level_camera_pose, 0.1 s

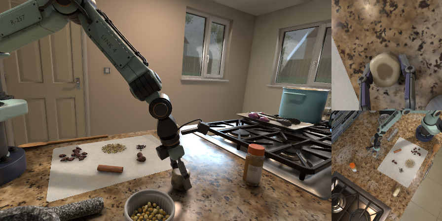R 54 257 393, 31 94 14, 41 0 -91, 41. Camera 282, 1 21 98, 100 -5 0
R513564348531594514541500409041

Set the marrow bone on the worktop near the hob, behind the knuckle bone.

R514557352531594514541500409031
